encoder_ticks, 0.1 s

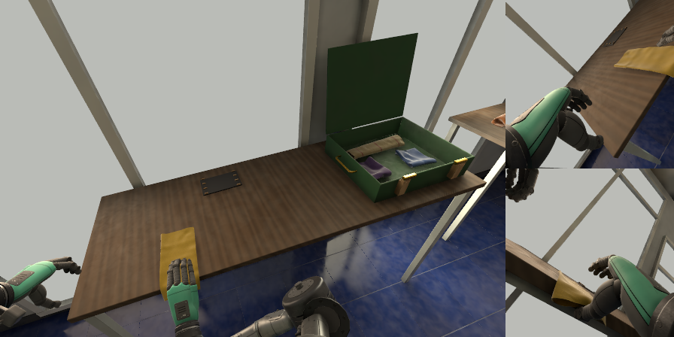R joints 46 29 -107 95 -61 -92 118, 456 -50 21, 89 -1 -45, 45 0 89, 80, tips 15 -1 125, 21 94 126, 4 94 125, -12 95 122, -28 96 107. L joints 103 72 -123 117 49 -27 44, 489 227 99, 15 -7 -99, -89 42 -17, 65, tips 15 -7 124, 21 -87 125, 4 -87 126, -13 -87 122, -28 -89 109. Torso joints 324. Base. Camera 54 -214 700, 75 -18 -63, -29 -95 -8
2570,2379,831,3132,1349,997,3392,80,15,-1,125,21,94,126,4,94,125,-12,95,122,-28,96,107,3221,2871,650,3377,2604,1740,2552,65,15,-7,124,21,-87,125,4,-87,126,-13,-87,122,-28,-89,109,324,0,0,2048

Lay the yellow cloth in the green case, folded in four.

2573,2390,836,3160,1355,996,3378,80,15,-1,125,21,94,126,4,94,125,-12,95,122,-27,96,107,3221,2871,650,3377,2604,1740,2552,65,15,-6,124,21,-87,125,4,-87,126,-12,-87,122,-27,-89,109,324,0,0,2048
